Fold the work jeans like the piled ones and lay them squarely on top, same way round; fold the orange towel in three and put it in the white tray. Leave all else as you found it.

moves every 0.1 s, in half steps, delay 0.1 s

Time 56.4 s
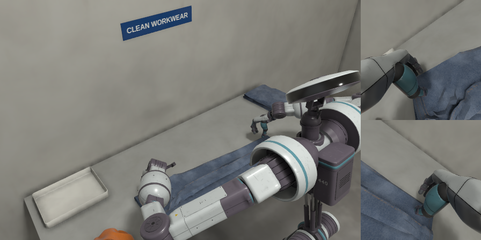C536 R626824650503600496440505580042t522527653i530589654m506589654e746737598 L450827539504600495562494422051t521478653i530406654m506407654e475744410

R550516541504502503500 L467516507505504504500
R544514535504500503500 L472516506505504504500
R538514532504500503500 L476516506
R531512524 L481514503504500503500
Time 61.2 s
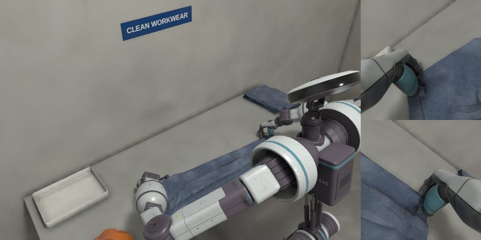C536 R639844661500600499440501580030t522530653i530581654m506579655e748739596 L441845541501600499559498419040t521475653i530415654m506416655e476752414

Ri500496500m500495500 Li500504500m500506500
Rt500500501i500495500m500495500 Lt501500500i500504500m500506499
Ri500495500m500495500 Li500504500m500506499
R501508502i500495500m500495500 Li500504500m500506499
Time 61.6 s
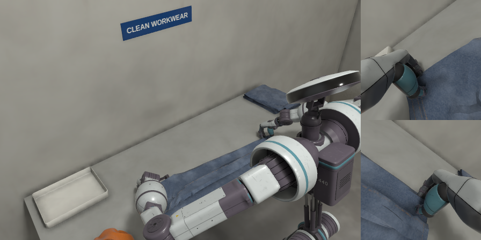C536 R639844661500600499440501580025t522529653i530575655m506573655e748739596 L441845541501600499559499419035t521476653i530420654m506423655e476752414

Ri500495500m500494500 Li500504500m500505500
Ri500495500m500494500 Li500504500m500505500
R500508500i500494500m500494500 Li500505500m500505500
Ri500494500m500494500 Li500505500m500506500
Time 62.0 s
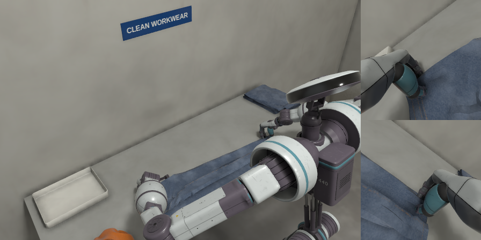C536 R639844661500600499440501580018t522530654i530569655m506566655e748739596 L441845541501600499559499419029t521476653i530425655m506428655e476752414

Ri500494500m500494500 Li500505500m500506500
Ri500493499m500496499 Li500505500m500506499
Rt500511498i499494498m500497498 Li500505500m500507499
Rt502527494i499486494m501492496 Li500506500m500506499
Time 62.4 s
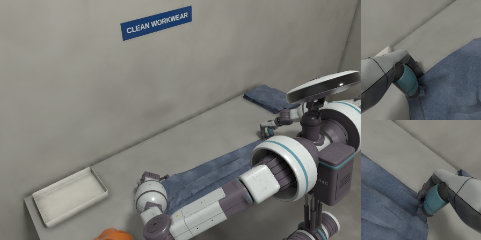C536 R639844661500600499440501580011t522530654i530562654m506561654e748739596 L441845541501600499559499419023t521476653i530430655m506434655e476752414

Rt503539487i499480490m501489494 Li500506500m500505500
R499506503t504539485i499479489m501487493 Li500506499
Ri499478489 Lt501494500i500503499m500501499
Rt504536485i499477489 Lt502479497i500510496m500506497
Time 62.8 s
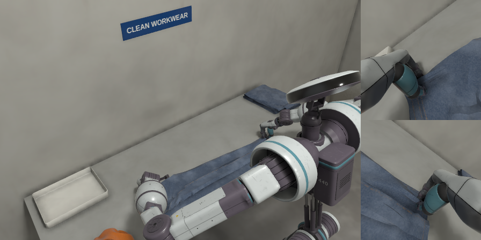C536 R639845661500600499440501580000t522539652i529560653m508558654e748739596 L441845541501600499559499419018t521476653i530436655m506438655e476752414

R499508503t504537485 Lt503465492i499518492m501510494
Ri498476488 Lt505457486i498524489m501514493
Li498522489
Rt504538485 Lt504464486i498522489
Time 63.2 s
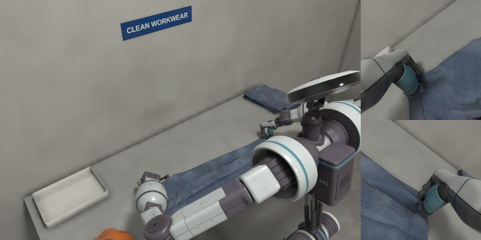C536 R639845661500600499440501580000t522539653i530559654m508559654e748739596 L441845541500600499559499419003t522465653i530442653m511441654e476752414

Lt504463486i498522489
hold
Lt504462486
L497508499
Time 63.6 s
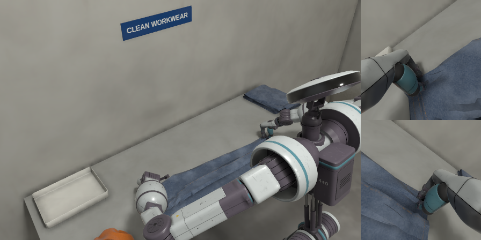C536 R639845661500600499440501580000t523540653i530559654m508559654e748739596 L441844541501600499559499419003t522465653i530442653m510441654e476751414

Rt504538484
Lt504461485
hold
R499506503
hold
R499508503
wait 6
R501500502 L497502499
R500492500 L499492498
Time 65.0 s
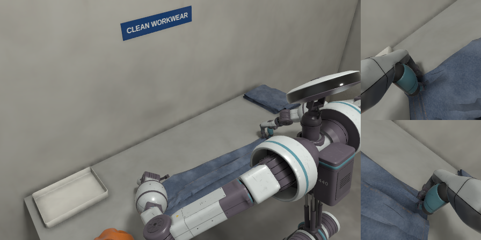C536 R639844661500600499440501580000t523540653i530559654m508559654e748739596 L441844541501600499559499419003t522465653i530442653m510441654e476751414

R500478500503500501500 L500474496503500501500
R502462499 L502458495
R506452494 L503446489
R507454492500502500500 L507444487
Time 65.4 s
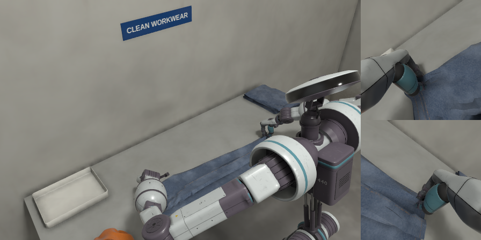C536 R639837661500600500440500580000t523540653i530559654m508558654e750734595 L442837540500600500559500420002t522464653i530442653m510441654e476747411

R509456491 L507444487
R510456490 L506446485i498522488
R514458488 L508448485
R515462485 L508452485
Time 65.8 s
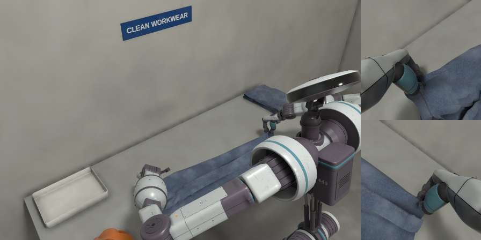C536 R641828659500600501441499581000t523540653i530559654m508558654e754728593 L443825538500600501559500420002t522464653i530442653m510441654e475741406

R512472489 L506462485
R510482493 L503474489
R505492497 L502488495
hold
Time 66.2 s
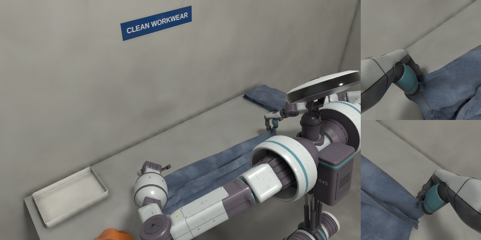C536 R643823657500600501441499581000t523540653i530560654m508558654e756724592 L445820536500600501559500420002t522464653i530442653m510441654e475737403

hold
hold
hold
hold
